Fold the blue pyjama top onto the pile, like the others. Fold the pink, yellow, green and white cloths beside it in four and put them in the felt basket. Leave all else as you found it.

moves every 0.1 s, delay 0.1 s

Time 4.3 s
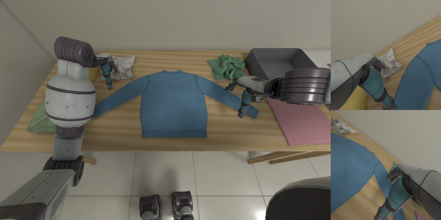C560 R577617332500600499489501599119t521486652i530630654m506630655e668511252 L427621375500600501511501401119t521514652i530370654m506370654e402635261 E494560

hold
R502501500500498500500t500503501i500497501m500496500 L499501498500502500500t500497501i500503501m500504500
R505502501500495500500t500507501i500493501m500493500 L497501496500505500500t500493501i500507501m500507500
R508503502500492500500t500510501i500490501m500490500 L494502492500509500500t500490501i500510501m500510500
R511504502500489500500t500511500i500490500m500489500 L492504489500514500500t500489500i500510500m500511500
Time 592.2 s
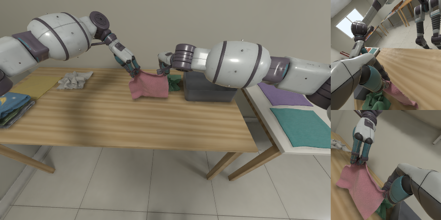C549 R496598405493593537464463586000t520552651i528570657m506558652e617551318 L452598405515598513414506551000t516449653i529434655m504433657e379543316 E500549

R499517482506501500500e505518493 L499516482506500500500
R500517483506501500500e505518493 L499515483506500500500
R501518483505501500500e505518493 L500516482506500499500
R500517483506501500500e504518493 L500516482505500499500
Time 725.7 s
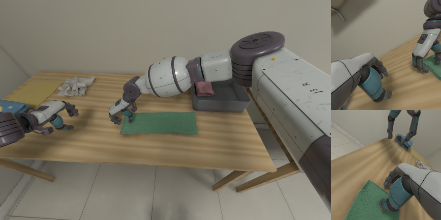C549 R439647358507600501400507496045t521525653i530591655m506591654e561543337 L390618339500597526509526404044t521474653i530410655m506409654e327533212 E500549

R502504500500500499500
R501502500500500499500
R501502500
hold
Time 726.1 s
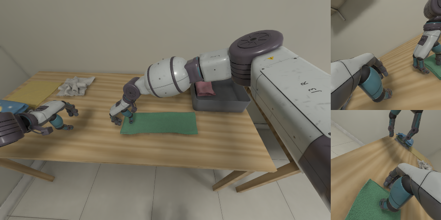C549 R440649358508600501400508496045t521525653i530591655m506591654e560543337 L390617339500597526509526404044t521474653i530410655m506409654e327533211 E500549

hold
R501502500t500503500i500497499m500499500
R502503500t500506500i500494499m500496500
R503504500i500494500
R503503500t500505500m500496500
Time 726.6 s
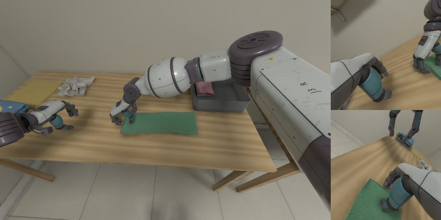C549 R440649358508600501400508496040t521528653i530587654m506589654e560543338 L390617339500597526509526404044t521474653i530410655m506409654e327533212 E500549

R503503500t500505500i500496500m500496500
R503503501i500494500m500496500
R503503501t501505500m500496500
R503503500t500505500i500495500m500496500
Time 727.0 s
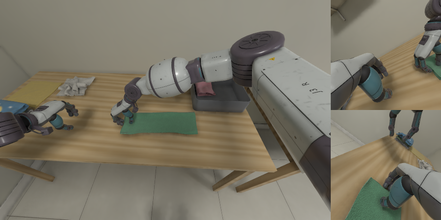C549 R441649358508600501400508497031t521532653i530583655m506584654e561543338 L390617339500597526509526404044t521474653i530410655m506409654e327533212 E500549

R503503500t500505500i500494500m500496500
R503503500t500505500i500494500m500496500
R503503501t500505500i500494500m500496500
R503503501t500506500i500493500m500496501
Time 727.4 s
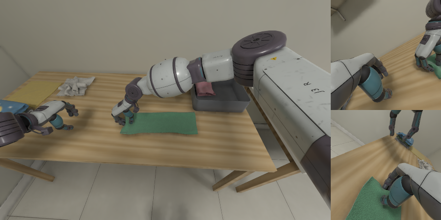C549 R442649358508600501400508497021t521537654i530577655m506579654e562543337 L390617339500597526509526404044t521474653i530410655m506409654e327533212 E500549

R503503500t500506499i500493499m500495500
R503503500t500506499i500492499m500495500
Rt500501499i500492499m500494499
R502503500i500498499m500495500
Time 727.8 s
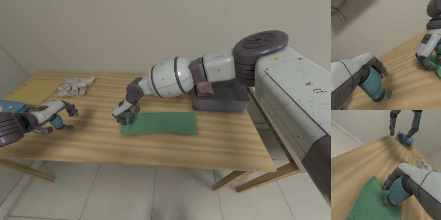C549 R443649358508600501400508497012t521541653i530572655m506573655e563543337 L390617339500597526509526404044t521474653i530410655m506409654e327533212 E500549

R503503500t500499500m500495500
R503503501m500495500
Rm500494500
R502503500m500494500
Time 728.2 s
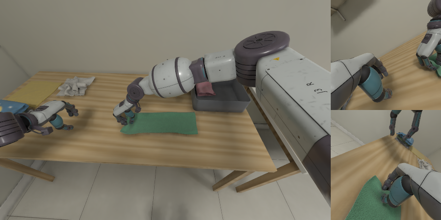C549 R444649358508600501400508496010t522540653i530573655m506568655e564543337 L390617339500597526509526404044t521474653i530410655m506409654e327533212 E500549

Rt500499500m500493499
Rt500505499i500496499m500497498
Rt501516496i499489496m501494496
Rt503526492i499482494m501492495
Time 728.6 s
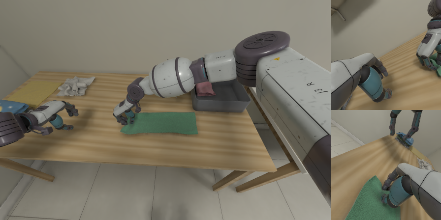C549 R444649358508600501400508496008t521540653i530572655m505565655e564543337 L390617339500597526509526404044t521474653i530410655m506409654e327533212 E500549

Rt503528490i499481493m501491495
Rm501490495
Rt503526490i500482492
Rm501489495
hold
